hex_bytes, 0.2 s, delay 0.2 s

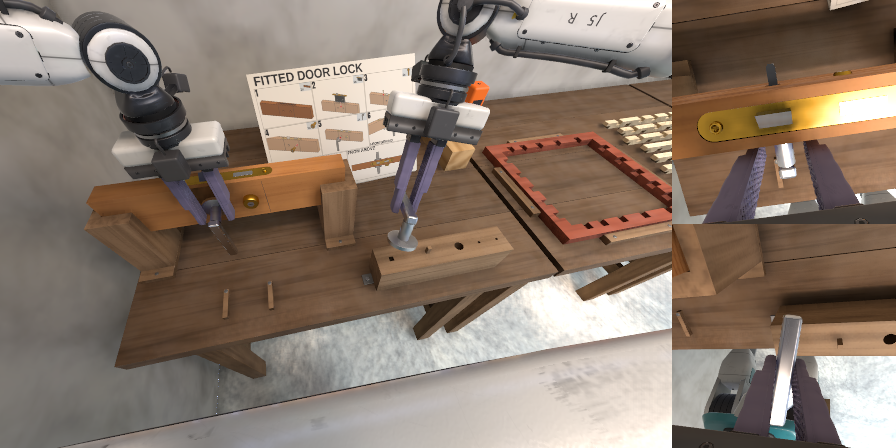R 116 327 285, -15 92 -35, 99 13 -8, 17. L -222 362 295, 1 100 -1, 98 -1 20, 40. Base. Head -10 53. Camera 519, 0 80 60, 100 0 0

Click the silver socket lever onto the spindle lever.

78671B81C8C16A490AFF380180171A800800800AFE800800800800800
